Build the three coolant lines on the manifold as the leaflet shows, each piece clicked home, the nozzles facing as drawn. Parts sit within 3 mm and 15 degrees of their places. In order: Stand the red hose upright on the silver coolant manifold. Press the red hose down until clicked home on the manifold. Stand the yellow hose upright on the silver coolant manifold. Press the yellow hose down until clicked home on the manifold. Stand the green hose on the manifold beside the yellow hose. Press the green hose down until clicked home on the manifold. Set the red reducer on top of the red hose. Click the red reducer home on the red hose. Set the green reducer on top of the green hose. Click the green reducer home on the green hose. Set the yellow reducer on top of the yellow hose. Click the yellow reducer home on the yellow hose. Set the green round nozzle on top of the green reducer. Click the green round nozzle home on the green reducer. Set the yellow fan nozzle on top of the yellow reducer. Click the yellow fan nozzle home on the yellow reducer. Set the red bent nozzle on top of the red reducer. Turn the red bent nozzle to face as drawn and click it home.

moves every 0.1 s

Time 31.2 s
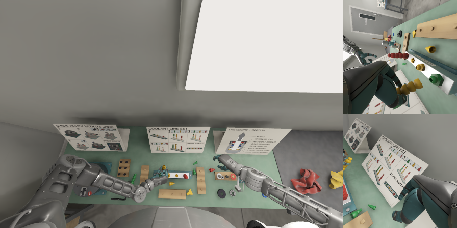C569 R570699242482598490453500588018t515524624i515570625m507544574r490540566e637585187 L485718232515565574402501518009t515471624i516439626m507455563r490458557e392629235 E500569

L509490478526492496500e512527449
L509493477526492496500e523526457
L510496476526492497500
L510500478525492498500
L509507482520493499500
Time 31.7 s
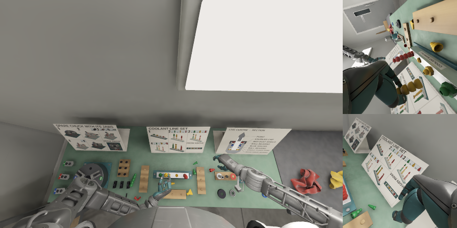C569 R570699242482598490453500588018t515524624i515570625m507544574r490540566e637585187 L489713222505526597400502505009t515471624i516439626m507455563r490458556e403642214 E500569

L505512489514495499500t503481495m500500499r499499499
L502510496
L500505499502499500500
hold
hold
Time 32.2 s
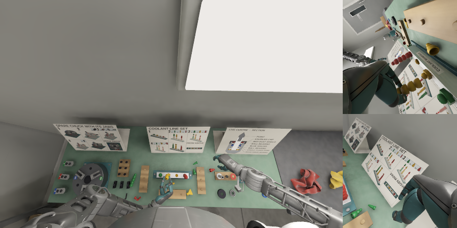C569 R570699242482598490453500588018t515524624i515570625m507544574r490540566e636585187 L491716219501513599400502500009t516471624i516439626m507455562r489457555e412645207 E500569

hold
L504504502497500501500
L507507503495500501500
L507509503495500501500
L504509501
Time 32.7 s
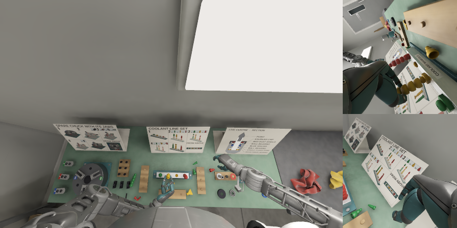C569 R570699242482598490453500588018t515523624i515570625m507544574r490540566e636585187 L493719219500518598400501500009t516471625i516439626m507455562r489457555e413645208 E500569

L501510500
L500509500
L500506500
hold
hold
hold
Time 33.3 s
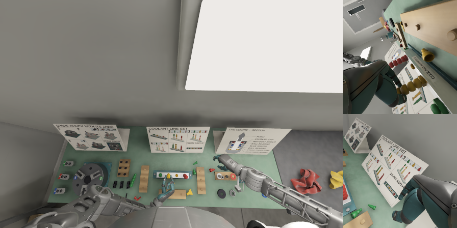C569 R570699242482598490453500588018t515524624i515570625m507544574r490540566e636585187 L493722219500519598400501500009t515471624i516439626m507455562r489457555e416646207 E500569

Lt502491498i501509498
Lt501500500i500501500
Lt500502500i500498500
L499501500499500500500t500504500i500496500
L500500500t500507499i500491499m500500502r500501502
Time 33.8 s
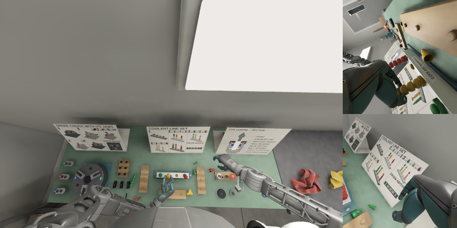C569 R570699242482598490453500588018t515523624i515570625m507544574r490540566e636585187 L493722219500519598400501500014t515474625i516435626m507455562r489457555e415646207 E500569

L500499500498500500500t500506500m500501507r500501505
L500498500493500500500t500503500m500502508
L499497501486500500500m500501508r501501505
L498495502479500500500t500499500i499500500m500500505r501501505
L499493503475500500500m500500504e469488519
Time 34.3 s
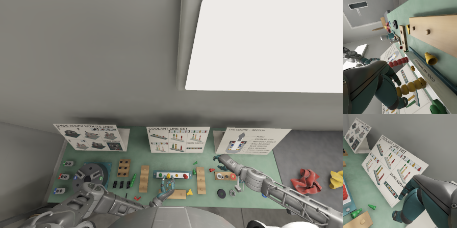C569 R570699242482598490453500588018t515524624i515570625m507544574r490540566e636585187 L493722220500540592400501500020t515478624i515428625m507457572r490459563e408644210 E500569

L499490503473500500500r500501504e469486520
L500489503472500500500e471484519
L500489503472500500500e473483518
L500490504473500500500e477484518
L500490505473500500500e480484520
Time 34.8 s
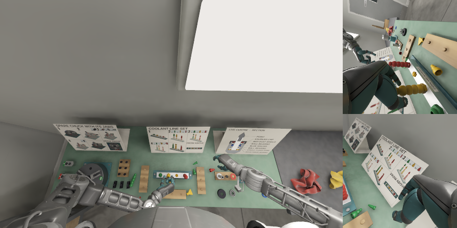C569 R570699242482598490453500588018t515524624i515570625m507544574r490540566e636585187 L492718220500578563400500500020t515478624i515429625m507457574r490460566e395636219 E500569

L499491504472500500500e484484523
L499492505472500500500e488484527
L499494505473500500500e492484530
L500496505473500500500
L499498504473500500500
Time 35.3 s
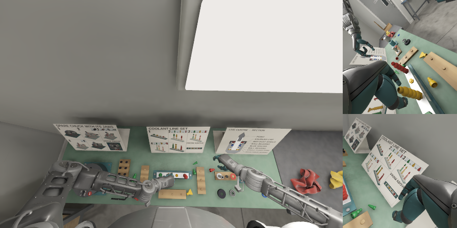C569 R570699242482598490453500588018t515523624i515570625m507544574r490540566e636585187 L492716221501598521400500500020t515478624i515429625m507457574r490460566e389629233 E500569

L499499504477500500500
L499500503482500501500
L500501501490500501500
hold
hold
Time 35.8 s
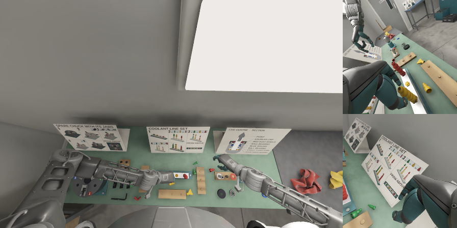C569 R570699242482598490453500588018t515523624i515570625m507544574r490540566e636585187 L492715221500600500400500501020t515478624i515429625m507457574r490460566e391624244 E500569

hold
hold
L501501500t500495500i500504500
L502502500
Lt500495500i500504500
